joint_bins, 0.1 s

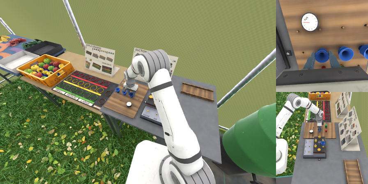R joints -41 48 90 0 42 48, 511 388 47, 0 -1 -100, 12 99 -1, 40. Torso joints 530. Base. Camera -2 173 737, 62 19 -77, 29 -96 0

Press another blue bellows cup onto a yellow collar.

129 124 130 128 130 127 69 128 128 128 128
